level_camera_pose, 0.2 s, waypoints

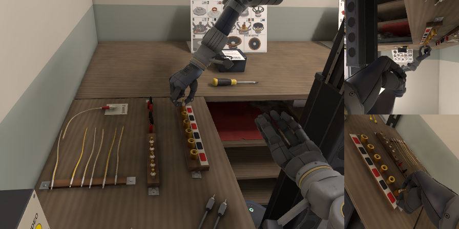R 46 457 738, -7 100 -4, -82 -8 -56, 2, tips 17 34 106, 18 57 108, 6 44 64, -10 43 57, -22 42 52. L 194 300 429, -46 -46 76, -39 -66 -64, 0, tips 15 -42 123, 21 -51 125, 4 -49 124, -12 -51 122, -27 -53 109. Base. Camera 493, 2 56 83, 100 -3 0
R512614434493600496418492444002t500500500i500500500m500500500r500500500l500500500 L548575357454454576461434436000t500500500i500500500m500500500r500500500l500500500 B500500500

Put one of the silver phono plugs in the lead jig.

R512614434493600496418492444000m500501500 L549575357t501498500i500503499
